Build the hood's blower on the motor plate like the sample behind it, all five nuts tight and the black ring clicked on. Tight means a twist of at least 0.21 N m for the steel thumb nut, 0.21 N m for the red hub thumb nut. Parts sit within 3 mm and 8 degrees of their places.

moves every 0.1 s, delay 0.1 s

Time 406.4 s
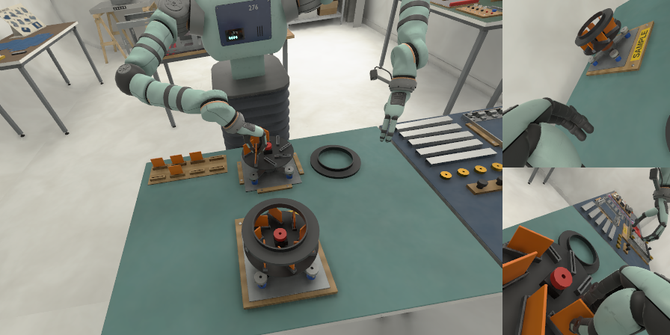C542 R493627410500600500600500505000t512533604i519544605m505543605e405572438 L587615404500600500538500592046t513490604i520432605m506431605e610527482

R498492501
R499488501t502513495i499495498
R499487501
R499491501
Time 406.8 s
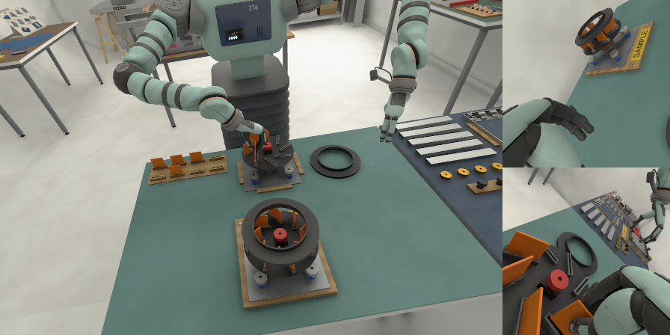C542 R493624410500600500600500505000t512532604i519544605m505543605e404571438 L587615403500600500538500593046t513490604i520432605m506431605e610527482

hold
hold
hold
R498499501498501495500
R497500502497502490500
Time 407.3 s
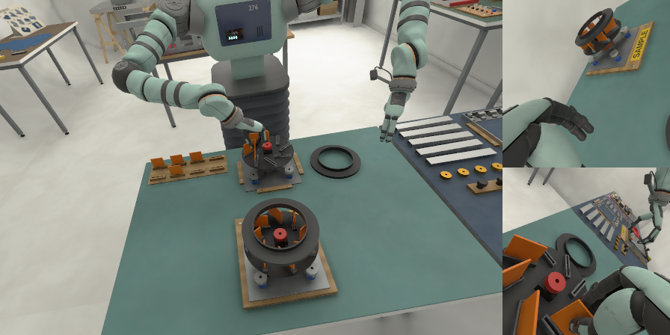C542 R493623410500600500600500505000t513533604i519544605m505543605e404570437 L587615404500600500538500593046t513490604i520432605m506431605e610527482

R496502503496502488500
R495502503495502488500
R496504502496502491500
R498507501498501494500
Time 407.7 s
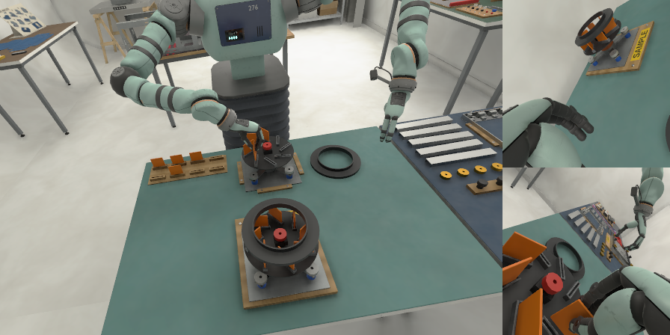C542 R492624410516598494599484503000t513533604i519544605m505543605e397576443 L587615404500600500538500592046t513490604i520432605m506431605e610527482

R500509501
R500508502500500499500
R500505502
hold
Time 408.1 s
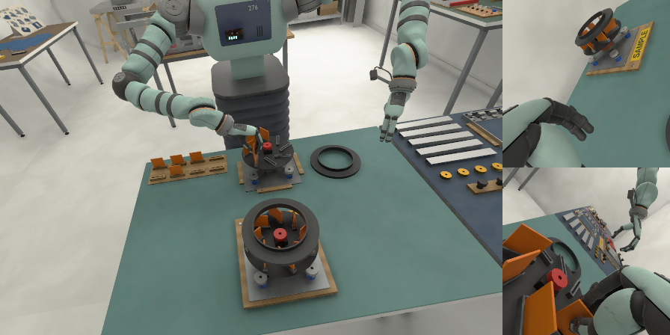C542 R492628411522597492598478502000t513533604i519544605m505543605e396580445 L587615404500600500538500593046t513490604i520432605m506431605e610527482

hold
R499498501
Rt501510497i500496499m500495498
Rt500503499i500499499m500498499
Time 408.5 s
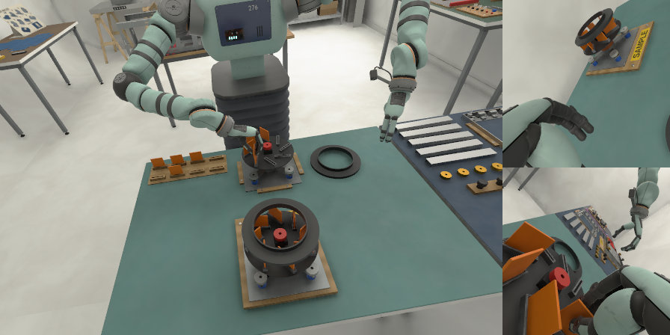C542 R492628411522597493598478502000t513533604i519544605m505543605e396580446 L587615404500600500538500592046t513490604i520432605m506431605e610527482

Rt500499500i500501500m500501500
Rt500499500
R499498501t500498500i499502500m500502500
R499496501t500498500i500503500m500502500
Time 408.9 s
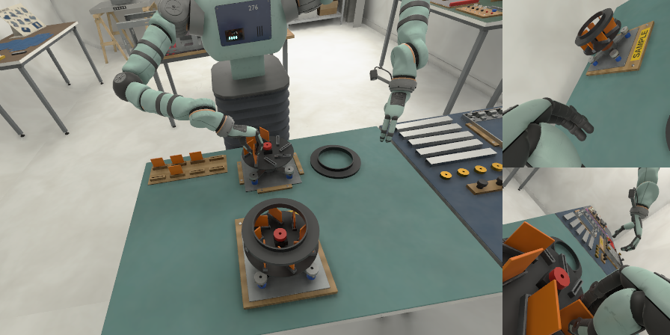C542 R492628411522597492598478502001t512531605i520545605m505544606e396580446 L587615404500600500538500593046t513490604i520432605m506431605e610527482

R500493501t500494500i500506500m500507500
R500485501t500492500i500509501m500511500
R498478501500499500500t500494500
R493478504499494501500i501505500
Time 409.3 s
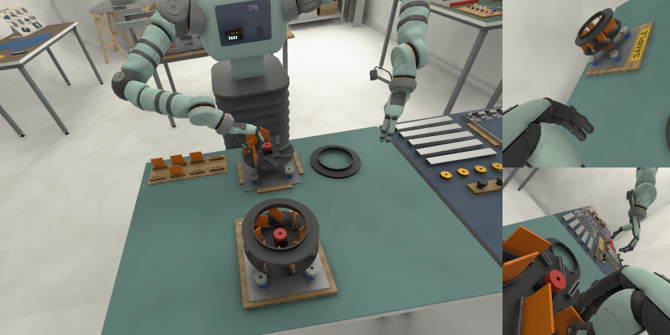C542 R492625411522597492598478502012t512526605i519551605m505550606e396579445 L587615404500600500538500593046t513490604i520432605m506431605e610527482

R486483508498488502500
R473492515497478504500
R461501520496468507500m500500499
R454507523496462508500
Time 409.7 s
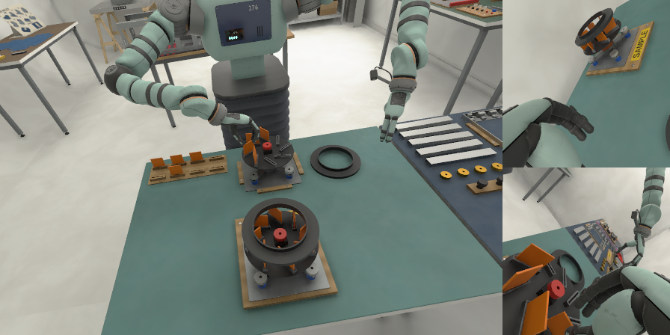C542 R485619414520598493596482521020t512523605i520556605m505556606e392574445 L587615404500600500538500592046t513490604i520432605m506431605e610527482

R450512525496458508500
R449514527497456508500
R449514527498456508500
R449514526499456508500
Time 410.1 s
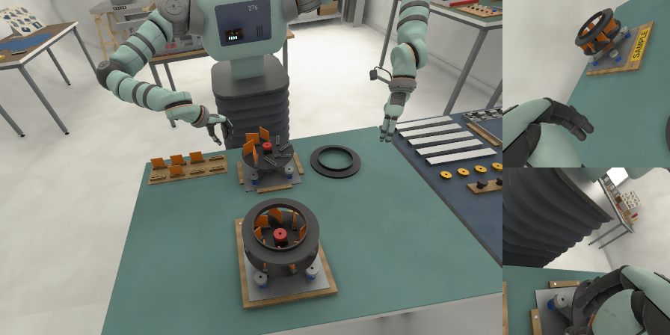C542 R464624424512599496568495574020t512523605i520556605m505556605e386571448 L587615404500600500538500593046t513490604i520432605m506431605e610527482

R450516525500457508500
R454518523501461507500
R461520520501467506500
R474520514501478504500
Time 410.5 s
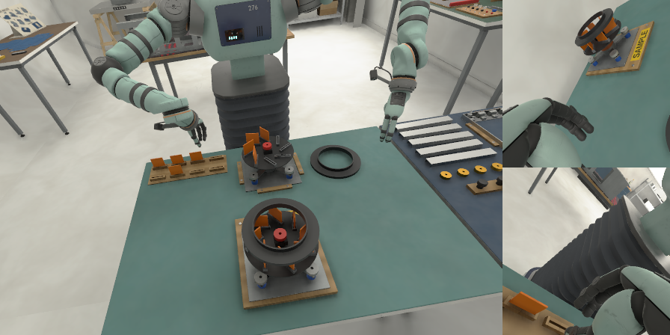C542 R442631433504600499512501599020t512523605i520556605m505556605e383569449 L587615404500600500538500593046t513490604i520432605m506431605e610527482

R487518508501488503500
R495511504
hold
hold
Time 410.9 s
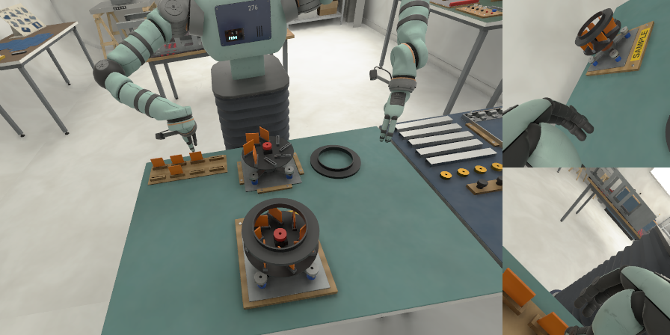C542 R435638437500600500490500599020t512523605i520556605m505556605e383571451 L587615404500600500538500593046t513490604i520432605m506431605e610527482

hold
hold
R500505501499499500500t500503500i500498500m500498500
R500512501499498500500t500506500i500495500m500496500
R499515501m500496500
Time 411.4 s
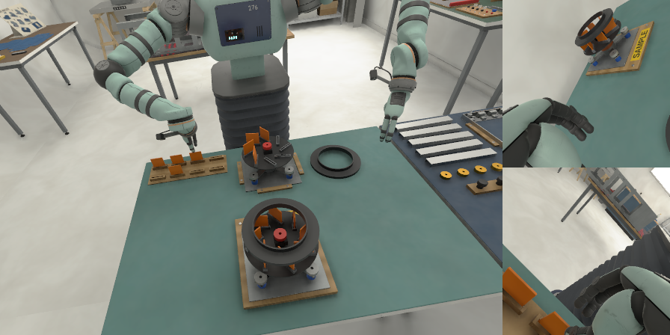C542 R435639437500600500489500599020t512523605i520555605m505556605e383572451 L587615404500600500538500593046t513490604i520432605m506431605e610527482

R499515501500499500500t500505500i500495500m500496500
R500512501t500505500i500495500m500496500
R499508501t500505500i500495500m500496500
Rt500505500i500495500m500496500
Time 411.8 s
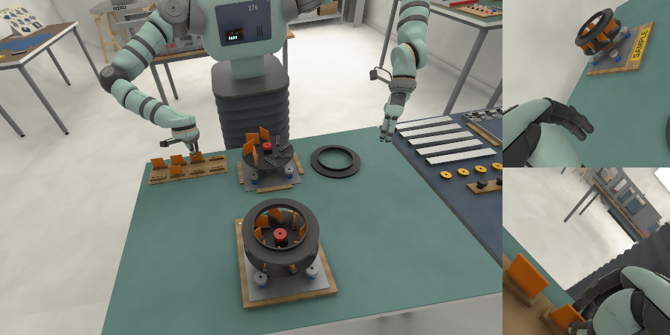C542 R435646437500600500487500599008t512529605i520550605m505551605e385577451 L587615404500600500538500593046t513490604i520432605m506431605e610527482

R500500501t500505500i500495500m500495500
Rt500505500i500495500m500495500
Rt500500499i499499499m500495500
R500497501t500505498i499497499m500499499
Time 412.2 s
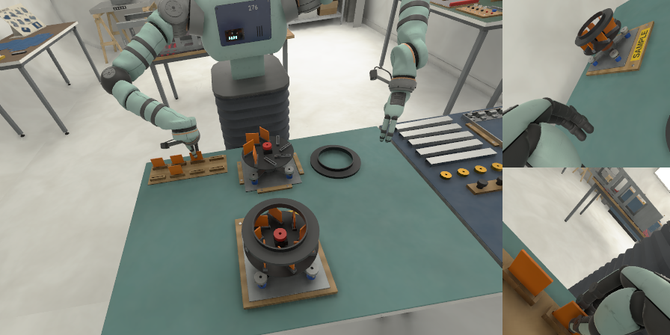C542 R435647437500600500487500599000t513533605i521546606m505546605e385577452 L587615404500600500538500593046t513490604i520432605m506431605e610527482

R500487501t501511496i498495498m500498498
R502476500500501500500t502517494i498493498m499496497
R513468494500506499500i498492497
R526463488501511499500m499494497
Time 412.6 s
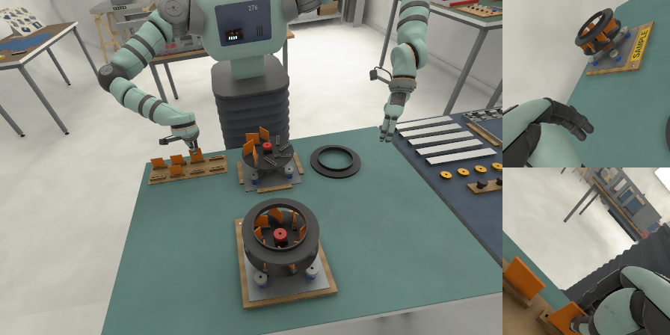C542 R435642437500600500488500599000t512534605i520545606m506546605e384574451 L587615404500600500538500593046t513490604i520432605m506431605e610527482

R538462482501516500500
R546464478501519500500
R549465476501521499500
R550466476500522499500
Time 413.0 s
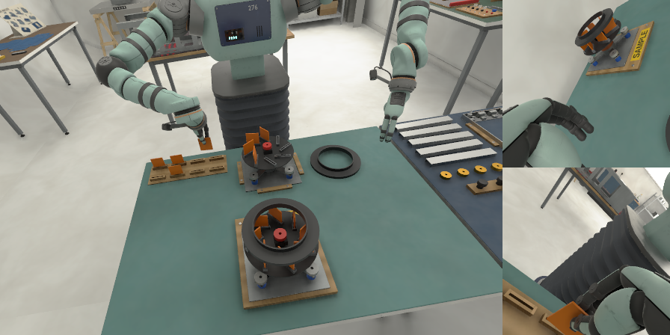C542 R451627430500600501510499599000t512535605i520544606m505546605e392567442 L587615404500600500538500593046t513490604i520432605m506431605e610527482

R550467476500522499500
R551467477501522499500
R551468476501522499500
R550471476500522499500
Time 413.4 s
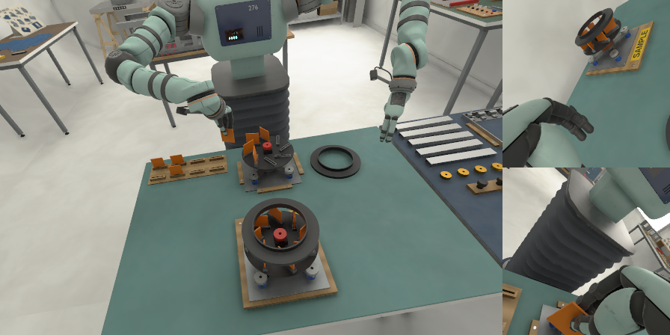C542 R474612419501600502542498591000t512535605i520544606m505546605e405561434 L587615404500600500538500593046t513490604i520432605m506431605e610527482

R550481476500522499500
R548496477500521499500
R537521482500516499500e533512497
R524541488499511499500e526522502
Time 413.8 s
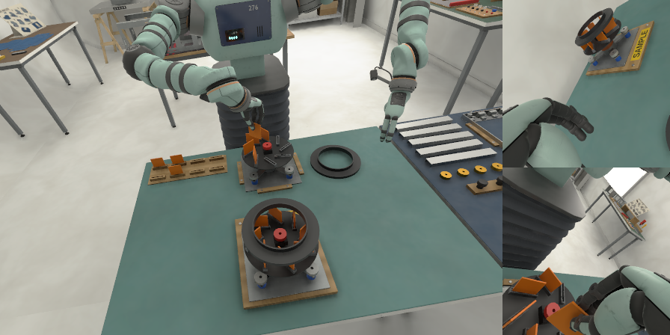C542 R496605409501600504569496573000t512535605i520544606m505546605e422558430 L587615404500600500538500593046t513490604i520432605m506431605e610527482

R511542494499506499500e517524504
R502532499
R498519501
R498507501
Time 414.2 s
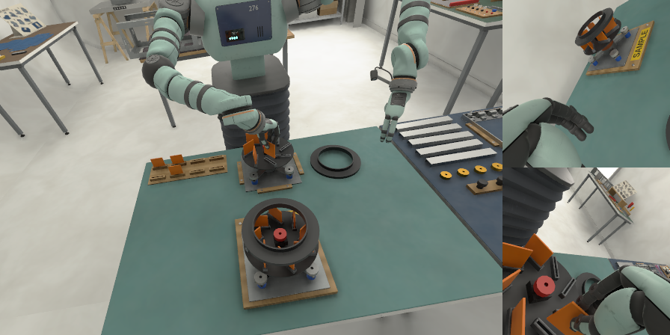C542 R503621406502600504576496565000t512535605i520544606m505546605e430567431 L587615404500600500538500593046t513490604i520432605m506431605e610527482

hold
hold
hold
R498500501501504499500
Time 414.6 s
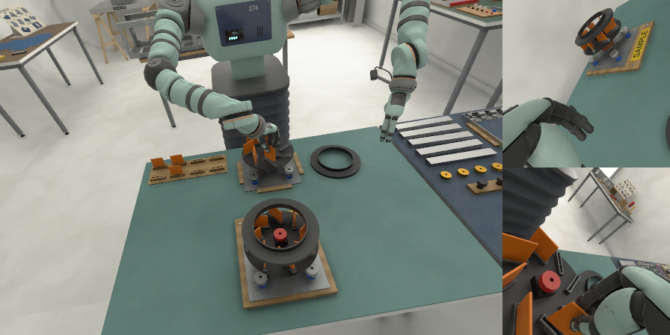C542 R503623406503600503576496565000t512535605i520544606m505546605e430568432 L587615404500600500538500593046t513490604i520432605m506431605e610527482

R498503502502508498500
R498506502501507498500
R498508502
R498508501500501499500
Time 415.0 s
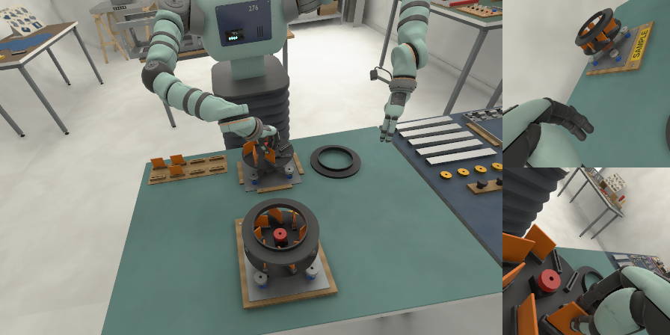C542 R503625406505600505581493559000t512535605i520544606m505546605e427570432 L587615404500600500538500593046t513490604i520432605m506431605e610527482

R499507501
R499504501
R499500501
hold
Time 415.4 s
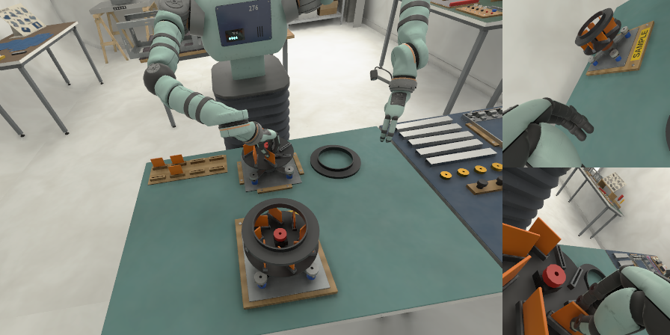C542 R503628406506600505581493558000t512535605i520544606m505546605e428572433 L587615404500600500538500593046t513490604i520432605m506431605e610527482

hold
Rt501507498i499496499m500496499
Rt501500500i500499500m500499500
Rt500499500i500501500m500501500
Rt500499500i500502500m500502500
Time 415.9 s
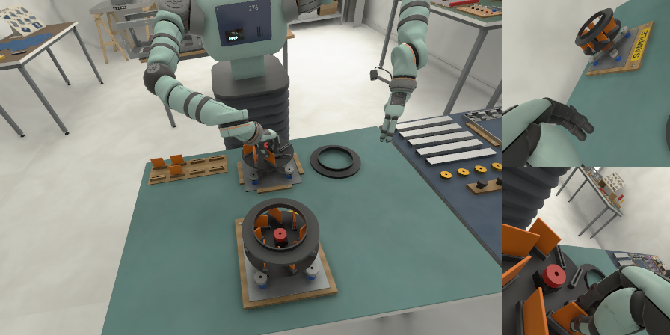C542 R503628406506600505581493558000t512534605i521545606m505546606e428572433 L587615404500600500538500592046t513490604i520432605m506431605e610527482

R499497501t500499500i500503500m500503500
R499493501t500498500i500503500m500503500
R499484501t500491499i500509499m500508499
R497477502500501500500t500490499i499509499m500508499
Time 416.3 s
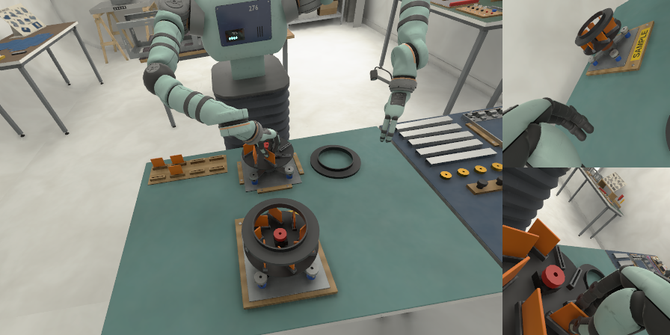C542 R503627406506600505581493558004t512532605i521547606m505549606e427572433 L587615404500600500538500593046t513490604i520432605m506431605e610527482

R489477503500507500500m500506500
R479482505501514501500t501496500
R462492508501525502500e446489510
R448500510501536502500
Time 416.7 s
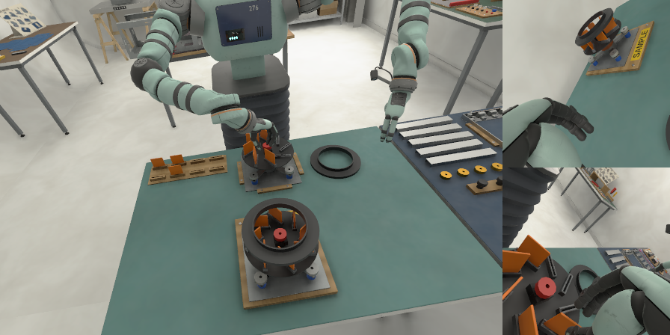C542 R499619407505600504587493549021t512523604i520556605m505556605e418567432 L587615404500600500538500592046t513490604i520432605m506431605e610527482

R441506513501541502500
R439510514502543503500
R439511513502543502500
R440511513501543502500
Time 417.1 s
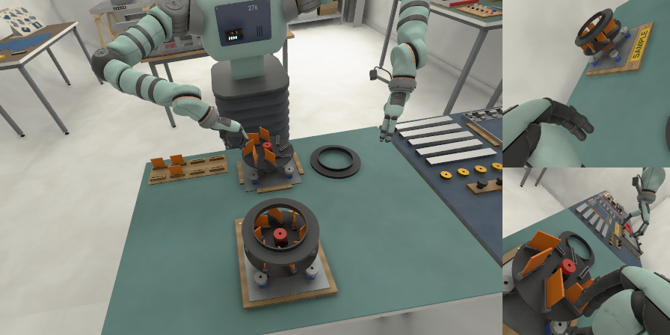C542 R474621411503600503600497491021t513522604i520556605m505557605e387560443 L587615404500600500538500592046t513490604i520432605m506431605e610527482

R441510513501543502500
R441510513500543502500
R440511512500543502500
R440512511499543502500
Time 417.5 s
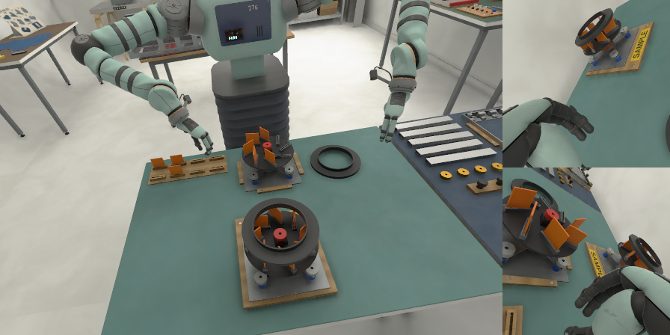C542 R448626416502600502574500433021t513522604i520556605m505557605e368555461 L587615404500600500538500592046t513490604i520432605m506431605e610527482

R444515510499541502500
R451517509499536502500
R467519506499524502500
R483518502500513502500
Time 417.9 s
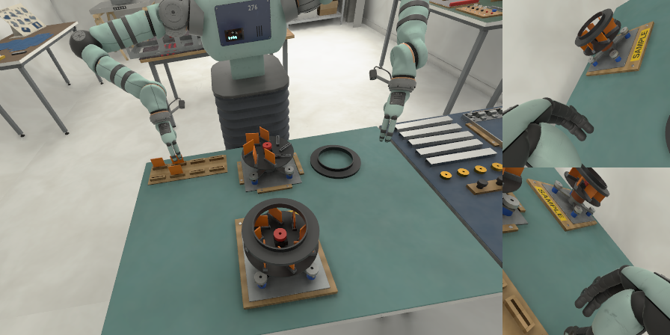C542 R423633420501600501523500403021t513522604i520556605m505557605e360555476 L587615404500600500538500593046t513490604i520432605m506431605e610527482

R494511501500506501500
R498503501
hold
hold
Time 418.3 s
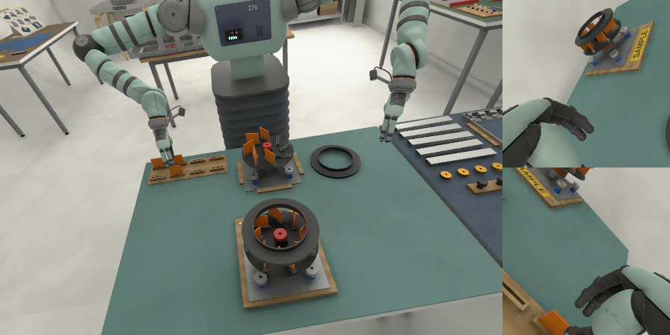C542 R419638420500600500511500401021t513522604i520556605m505557605e360558478 L587615403500600500538500592046t513490604i520432605m506431605e610527481

R501505500500499500500t500503500i500498500m500497500
R501512500t500505500i500496500m500495500
R500515500m500495500
R500516501t500504500i500496500m500495500
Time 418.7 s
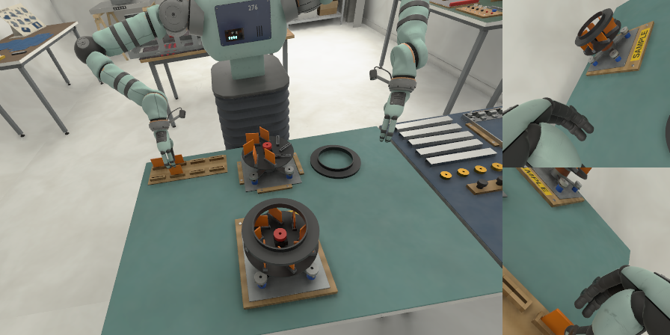C542 R419641420500600500512500401018t513524604i520555605m505554605e360561477 L587615404500600500538500593046t513490604i520432605m506431605e610527482

R500512501t500504500i500496500m500495500
R500507501t500504500i500496500m500495500
R500503501t500504500i500496500m500495500
R500500501t500504500i500496500m500495500
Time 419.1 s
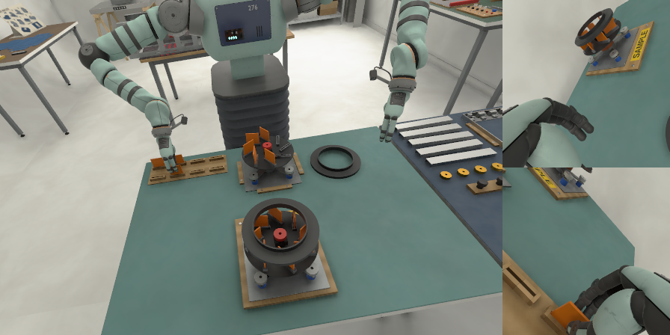C542 R419647420500600500512500401007t513529604i520550605m505548605e361565477 L587615404500600500538500593046t513490604i520432605m506431605e610527482

Rt500504500i500495500m500495500
Rt499505500i500495500
R500497501500499500500t499500500i500495500m500500499
R500488501t500505498i500499499m500497498
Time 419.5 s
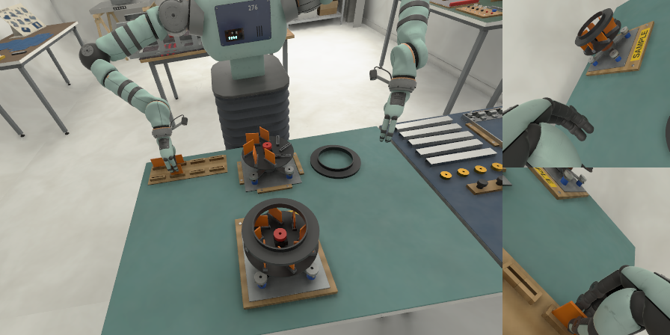C542 R419647420500600500512500401001t513532605i520545606m505545606e361565477 L587615404500600500538500593046t513490604i520432605m506431605e610527482

R502478501t501511496i499497498m500494497
R513471500500501500500t502516493i498496497m499492496
R526467498500502500500t502514495
R539467496500503500500t501514495i499494498e512506476
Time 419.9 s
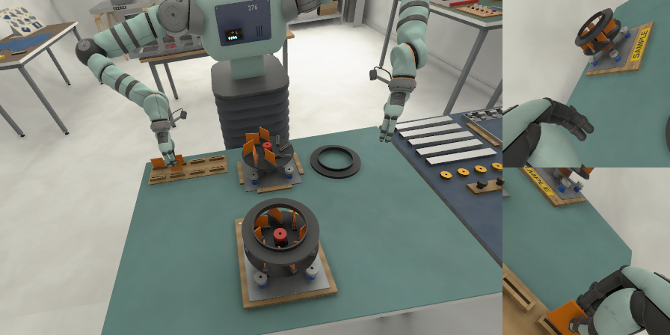C542 R421640420500600500512500401000t513533604i520545605m505544605e361561476 L587615404500600500538500593046t513490604i520432605m506431605e610527482

R549470495500503500500t501513495e520514466
R553472494500503500500i499493497
R555473494500503500500
R555474495500503501500
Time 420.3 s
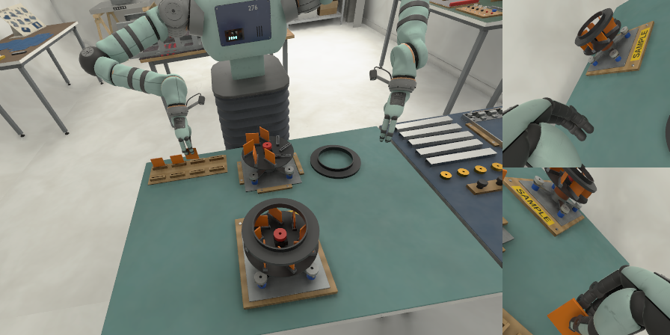C542 R441627418500600500507500400000t513534604i520545605m504544605e369566464 L587615404500600500538500593046t513490604i520432605m506431605e610527481

R554474495500503501500
R554474495500503500500
R554474495500504500500
R554474495499504500500e557491465
